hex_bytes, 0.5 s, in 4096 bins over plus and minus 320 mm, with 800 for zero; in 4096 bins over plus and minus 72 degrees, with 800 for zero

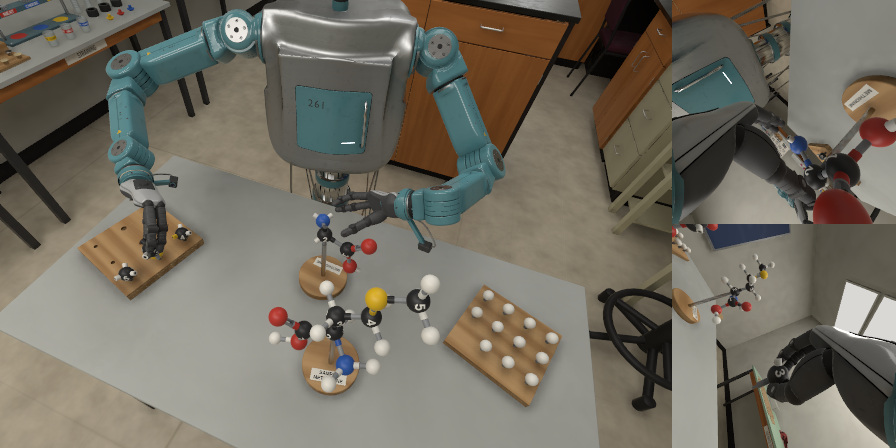R -334 569 407, 7 62 -78, 59 -66 -47, 28, tips 15 25 124, 25 67 126, 6 69 125. L 43 589 510, -92 32 -22, 11 -31 -94, 96, tips 15 12 123, 24 -105 124, 6 -105 125. Base. Camera 779, 4 77 64, 100 -5 0

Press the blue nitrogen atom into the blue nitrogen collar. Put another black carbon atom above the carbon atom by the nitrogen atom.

9FAB0E7CC7DD8307D6DB98008008008008008008008008006707B56B9762A30620000800800800800800800800800800800800800
